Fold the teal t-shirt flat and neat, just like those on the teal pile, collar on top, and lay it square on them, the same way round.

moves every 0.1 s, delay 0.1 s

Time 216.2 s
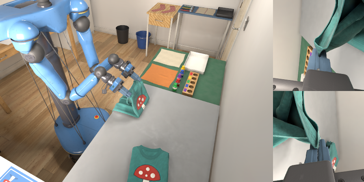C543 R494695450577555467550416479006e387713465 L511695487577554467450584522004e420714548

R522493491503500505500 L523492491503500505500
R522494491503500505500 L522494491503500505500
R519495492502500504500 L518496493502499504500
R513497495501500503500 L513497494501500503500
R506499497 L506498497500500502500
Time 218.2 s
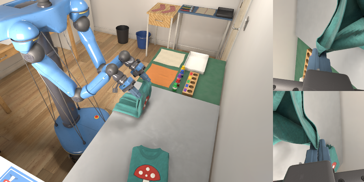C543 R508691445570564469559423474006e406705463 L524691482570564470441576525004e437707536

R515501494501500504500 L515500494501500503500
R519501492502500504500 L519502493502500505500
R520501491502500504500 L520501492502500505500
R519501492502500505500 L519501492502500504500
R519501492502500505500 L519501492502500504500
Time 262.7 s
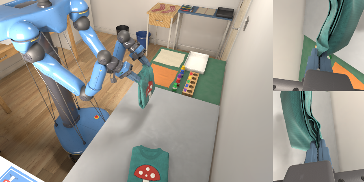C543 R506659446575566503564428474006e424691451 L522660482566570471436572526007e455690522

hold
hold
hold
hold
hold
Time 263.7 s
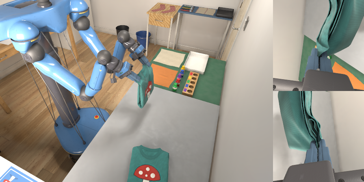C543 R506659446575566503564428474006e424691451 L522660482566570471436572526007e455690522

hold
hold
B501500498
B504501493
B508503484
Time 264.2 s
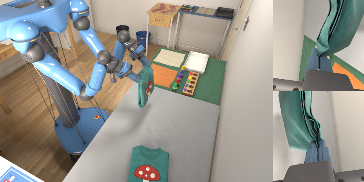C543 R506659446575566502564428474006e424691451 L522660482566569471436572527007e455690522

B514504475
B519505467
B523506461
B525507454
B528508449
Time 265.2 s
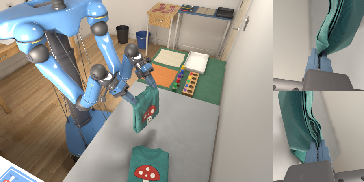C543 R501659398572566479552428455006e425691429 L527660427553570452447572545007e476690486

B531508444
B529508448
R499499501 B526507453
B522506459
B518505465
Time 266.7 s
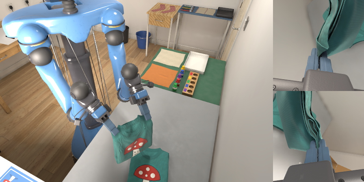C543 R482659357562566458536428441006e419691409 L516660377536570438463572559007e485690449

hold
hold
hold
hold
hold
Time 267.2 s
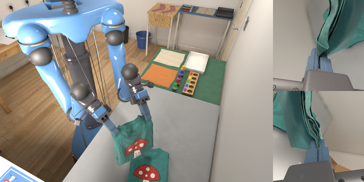C543 R482659357562566458536428441006e419691409 L516660377536570438463572559007e485690449

hold
R500500498500502500500 L501500496500502500500
R501500496500504500500 L503500491500504500500
R503501493499505500500 L506501486499505500500
R503502491499506499500 L508502482499507499500
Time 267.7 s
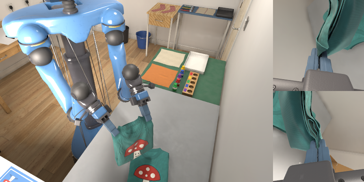C543 R482659356561566456535428440006e420690410 L517660375535570437465572560007e486690448

R503502491499507499500 L508502480499508499500
R503502491499508500500 L507502481499507500500
R504502490499508500500 L506502481499507500500
R504501490499508499500 L506501481499508499500
R504502490499507499500 L507502481499508499500
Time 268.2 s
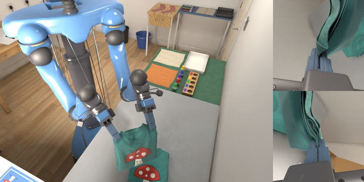C543 R484661351555565447526427437006e421690411 L521662364526568432473573563007e490687447

R503502490499507499500 L507503481499508500500
R503503490499508499500 L506502481498508500500
R504503490499508500500 L506502481498507499500
R504502490499507500500 L506503481499507499500
R504502491499507499500 L506503481499508500500
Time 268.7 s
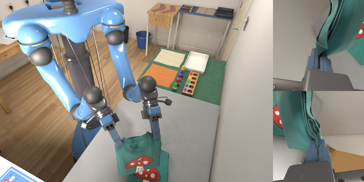C543 R487662345547563439516425436006e424689412 L525663353517567427483575565007e495683445

R504503491499507499500 L506503481499508500500
R504504490499507500500 L506502481499507499500
R505503490499507500500 L506503481499507499500
R505503490499507499500 L505503481498507500500
R505504490499507499500 L505503481498506500500
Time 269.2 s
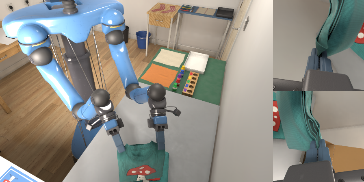C543 R489664339539562432508424435006e426688413 L529665342506566425493576565007e499678442

R505504491498507500500 L505504481499506500500
R505504490498507500500 L505504482499507500500
R505504490499507500500 L505504482498507499500
R505504490499507500500 L505504481498507499500
R505504490499507500500 L505504481499507500500
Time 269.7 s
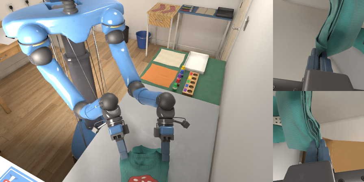C543 R492667333529560426499423437006e429686413 L532668331497563423501577563007e503670439

R506505490499506500500 L505504481499506500500
R506505491498506499500 L504505482499506500500
R504504492498505499500 L503504486499505500500
R503503495499504500500 L502502490499504499500
R501501498 L501500495
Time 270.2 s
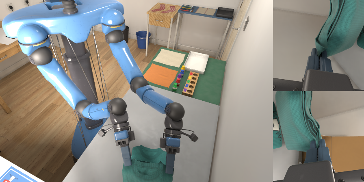C543 R496670328521558421492421439006e432683413 L534671321487562423508578562007e507658435

R500499500
hold
hold
hold
hold
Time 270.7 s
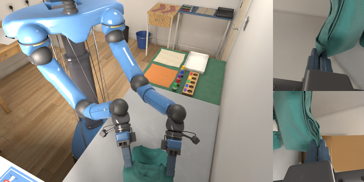C543 R496670327519558421491421440006e432682413 L535671320486562423510579561007e507656434

hold
hold
hold
hold
hold
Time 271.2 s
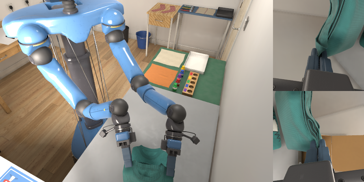C543 R496670327519558421491421440006e432682413 L535671320486562423510579561007e507656434

hold
hold
hold
hold
hold
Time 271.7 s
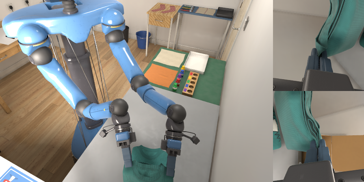C543 R496670327519558421491421440006e432682413 L535671320486562423510579561007e507656434

R499503501 L499503501
R499507503500501500500 L499507502499501500500
R499511505499501500500 L499511504
R499513507498501500500 L499512506498501500500
R500512508 L499512508
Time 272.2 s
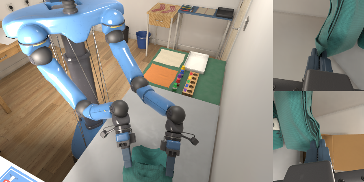C543 R496674329518558420490420440006e431684414 L534675321485561422510579560007e507658435

R500510510499501500500 L500510509498500500500
R501509512498501500500 L501509511498500500500
R502509514498500500500 L502508514498501501500
R503507515498500500500 L503507515498501501500
R503507515498500500500 L503508516498500500500
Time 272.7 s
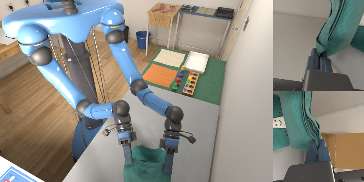C543 R496680335518555418490418443006e429689419 L535680327484558420510582557007e507669440

R503507515498500500500 L502508515498500500500
R502508514498500500500 L502508514498500500500
R501509513498500500500 L503508513
R502509513498500500500 L502509513498500500500
R502509513 L502509513
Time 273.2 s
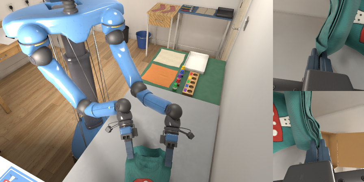C543 R498685343518552417491416446006e427694425 L536685335485555418509583554007e506678447

R502509513498501500500 L502509513498501500500
R502510513 L502509512498501500500
R502510512498500501500 L502510512498500501500
R502510512 L501510512
R501511511498500500500 L502510512498500500500
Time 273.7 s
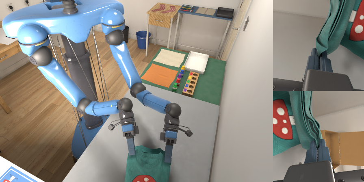C543 R499690350517550415492415449006e425697430 L537691342484552416508585551007e505686453

R502510511497500500500 L502510512497500500500
R502511512497500500500 L502511511
R501511512498500500500 L501511511498500500500
R501511511498500500500 L501511511497500500500
R502511510497500500500 L502511510497500500500
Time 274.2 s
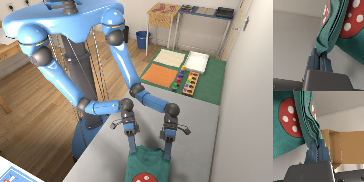C543 R500697356517546413492413452006e422701435 L538697348484549414508587548006e504692460

R502511510 L502511510498501500500
R501510509498500500500 L501509508498500501500
R500506506 L501507506
R500503503 L500502503499500500500
hold
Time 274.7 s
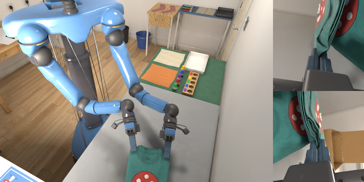C543 R500701360517543411492411455006e420703439 L539702352484546412507589545006e502696465

hold
L500500500
R500499500
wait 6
R500501502499500500500 L500501502
R500504503 L500504504499500500500
R500506505498501501500 L501506505498500500500
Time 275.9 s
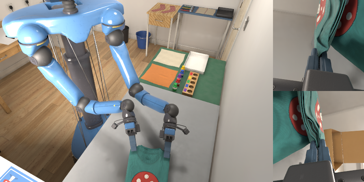C543 R501702361517543411492411455006e420703439 L539702353483545412507589545006e502697465

R501508507 L501507506498500500500
R501509507498500500500 L501508507498500500500
R501509506 L501509507498500500500
R501509507498500500500 L501509506498501500500
R501509507497500500500 L500509506498501500500
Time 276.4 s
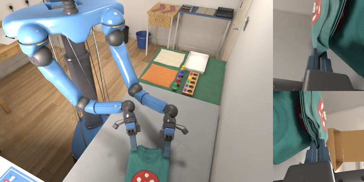C543 R501707364516540410493410458006e418704441 L540707356484543411507591542006e501700469

R501509506 L501509507498500500500
R501509506498500500500 L501508507497500500500
R501509507498500501500 L501508506497500501500
R501509507497500501500 L501509506498500501500
R501508506497500500500 L501509506498500500500
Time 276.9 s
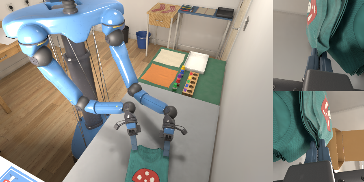C543 R502712367516537408494408462006e417705443 L540712359483538409506592538006e499702473

R501509506497500500500 L501509506497500500500
R500509506497500500500 L501510507497500500500
R500509506497500500500 L501509506497500501500
R501507505 L500506505497500501500
R501504503499500501500 L500504504
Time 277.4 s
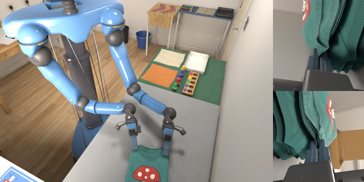C543 R502717371516532406494406467006e416706445 L541717363482534408506594533006e498704476

R500502502499500501500 L500503502
hold
hold
hold
hold
hold
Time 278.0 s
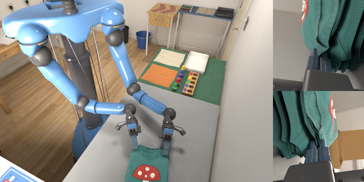C543 R502718372515531406495405468006e416706445 L541719364482533407505595532006e498705477

R500500500
R500501501 L500501502499500500500
R500502502499500500500 L500502503
R500503503 L500503503
R500503503 L500503504500499500500
R500503503500499500500 L500504504
R500504503 L500504503500500500500
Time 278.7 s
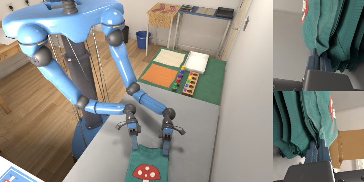C543 R502719372515530406495405469006e416706446 L541719365483531406505595531006e497705478

R500504503500500500500
L500504502
hold
hold
R500501501501500500510 L500501501501500500510
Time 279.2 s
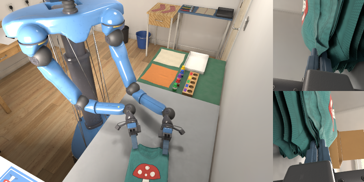C543 R502719373516528405495405471006e415707446 L541720365483530406505595530006e497706479

R500499500501500500513 L500499500501500500513
R500498499 L500498500
R500496499500500500522 L500497499500500500522
R500499499501500500500 L500500500
R500502500 L500502500
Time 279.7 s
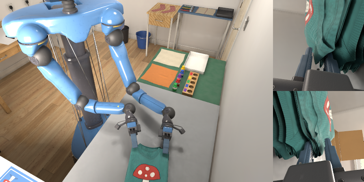C543 R502717373516528405495404471027e415706446 L541717365483530406505595529027e497705479

R500502500
R500502500 L500502500
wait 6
R501502502 L500503502
R501502504501500500503 L501502505502500500503
R502502508502500500500 L501502508
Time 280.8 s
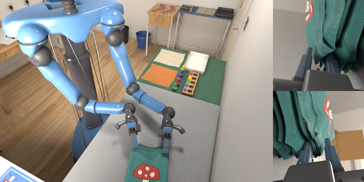C543 R502717373516529406495405470027e415707446 L541717365483530406505595529027e497706479

R502501511503500500505 L501501511502500500504
R502501512 L502502512503500500500
R502501511502500500500 L502502511503500500500
R502501510503500500500 L503501510
R502501511 L503501510502500500500
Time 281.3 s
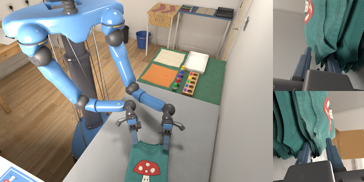C543 R503716378516531406495405468031e415707447 L541717370484533407506594533031e496707481

R501501511502500499500 L504501511502500500500
R500501511502500499500 L505501511502500500500
R499501511502500500500 L505500510502500500500
R499500511502500500500 L505500510502500499500
R499500508 L505500508502499499500
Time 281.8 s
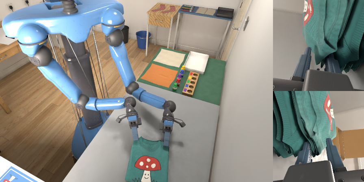C543 R503716384517534407494407465032e415707449 L543716376483535408506593535031e496708484

R499500506 L503500505
R500500503501500500500 L501500503
hold
hold
R500501500 L500501500
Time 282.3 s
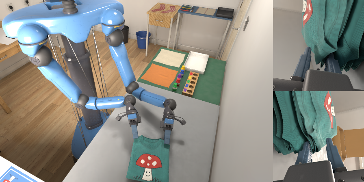C543 R503716386517535408494407463032e414707450 L544716378484537409506593536031e495708485

hold
R500502499 L500502499
R500502498 L500502498
R499501496 L500501496
R499501493 L499501493
R499501491 L499501491
R499501491 L498501491
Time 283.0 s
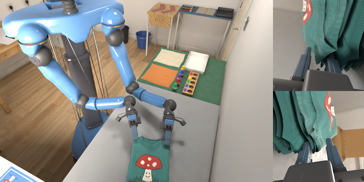C543 R503716385517535408494407463032e414707450 L544717377484537408506593537031e496708484

R499501492 L498501492
R499501493 L499501493
L499501495
hold
R500501499
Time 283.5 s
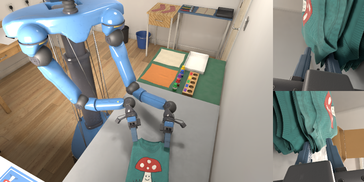C543 R502716382517535408494407463032e414707449 L543717373484537409506593537031e496707482

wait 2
R500501497 L499501497
R499501495 L499501495
R499501492 L499501493
R499501490 L498501491
R498501489 L498501490
R499501490 L498501490
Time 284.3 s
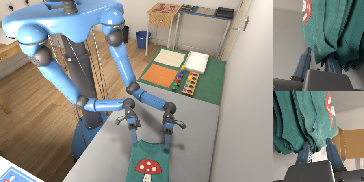C543 R502716379517535408494407463032e414707448 L543717371484537409506593537031e497706481

R499501490 L499501490
R499500489 L498501489
R498501489 L498501490
R499501490 L498501490
R499501492 L499501492
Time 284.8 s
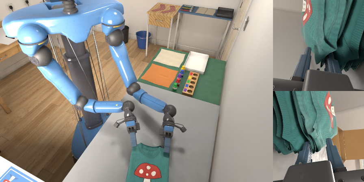C543 R501716374517535408494407463032e414707446 L542717366484537409506593537031e498705478

R499501494 L499501494
hold
hold
hold
R500500499 L500500499
R500498499 L500499499
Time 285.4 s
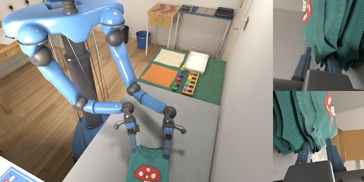C543 R500716371517535408494407463032e414707445 L542717363484537409506593537031e498704476

R500497499 L500497499
R501496500 L500496499
R500496501 L500495500
R500496502 L500495502
R500497503 L501497504
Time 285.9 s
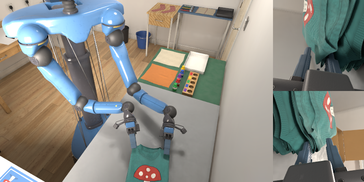C543 R500715371517535408494407463032e414707445 L542715363484537409506593537032e498704476

R501498505 L501498505
R501499506 L501499506
R501499507 L501500507
R501499508 L501500508
R501499509 L501499509
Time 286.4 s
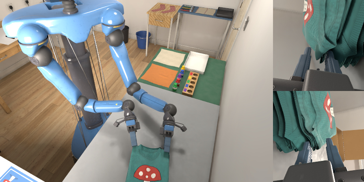C543 R501714374517535408494407463032e414707446 L542714366484537409506593537032e498705478

R501500508 L501499508
R501500506 L501499506
L501500503
R500500501
hold
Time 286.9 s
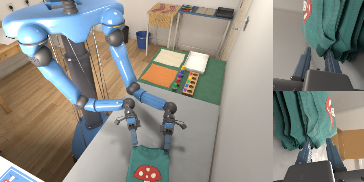C543 R501714378517535408494407463032e414707447 L543714370484537409506593537032e497706480

hold
hold
R501500505 L500500505
R501500510501500500500 L501500510501500500500
R501499514 L503499514502500500500
R502498516501500500500 L504498515
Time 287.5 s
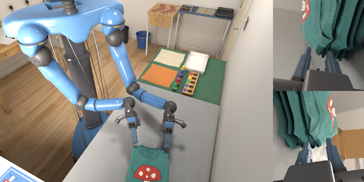C543 R502714380517536408494408462032e414707448 L543714372484538409506592538032e497706481

R501498515502500500500 L504498514502500500500
R500497512503500500500 L503497512
R499493509505500499500 L503493509505500499500
R498487507507500498500 L503488507508500498500
R497480506509500499500 L504480505509501498500
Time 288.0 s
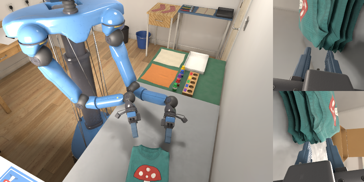C543 R502711387518542411493410456032e415707450 L545712379485544412507590544032e497707483

R497474505510500499504 L504475504510501499505
R498472503510501498500 L505473502510500498500
R497474501510501498511 L504474500510500498512
R497474499509500499500 L502474498510500499500
R497474497509500499516 L502474496509500499515
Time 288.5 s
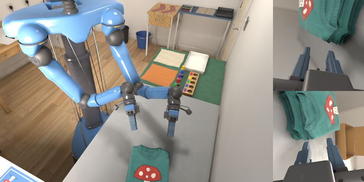C543 R500698389519557420490420440041e420704448 L548698380486560422510580560042e504701476

R496473495510500498500 L502473495509500498500
R496472494510500498507 L501473493510500498507
R496472492510500498500 L501473491510500498500
R495472490509500499503 L501472490509500498503
R496477491507500499500 L500477491508500499500
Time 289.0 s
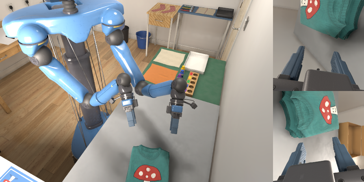C543 R498682386521571432488433427060e429697441 L549683377488574434512567573060e512690463

R497483493505501499500 L500483493506500500500
R499491496503501500500 L500491496
R500497499501500500500
hold
hold
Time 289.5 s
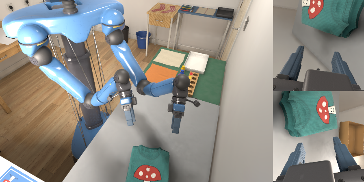C543 R497676383521575437488438422060e434692436 L549677374488579440512562578060e515682456

L499500501
R500505500e500506500 L499505500e500506500
R500514500e500514500 L500513500e500513500
R500520500e499520500 L500519500e500519500
R500520500e500520500 L500520500e500520500
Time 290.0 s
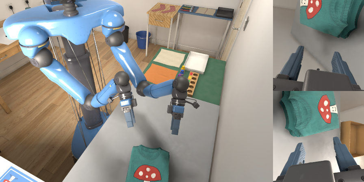C543 R497681383521575437487438422060e434695436 L548682374488579439512562578060e515685456

R500516500e501517500 L500516500e500517499
R500508501e501510500 L500508500e500510499
R499501501
hold
hold
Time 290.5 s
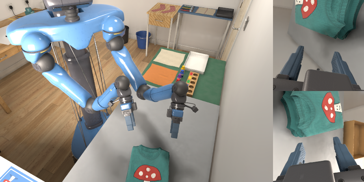C543 R497686383521575437487438422060e434702436 L549687374488579439512562578060e515692456

hold
R495502497499499501505 L495503493496500500505
R489504495497498503514 L489505485492500501514
R483506493496497505500 L483507476488500502500
R480507491495497506524 L479508469484500502524
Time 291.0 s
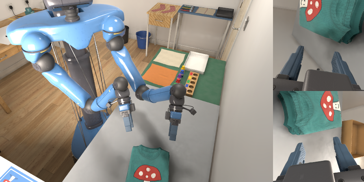C543 R494687382520574435491436424061e433703436 L546689369488573433511568572064e513694457

R479507490494496506500 L479508467482500502500
R480507491494496507511 L481507468482500502509
R482506492494496507500 L483506468482500502500
R484505492494496506500 L485505468482500503500
R484505492495497504500 L487505467484500503500
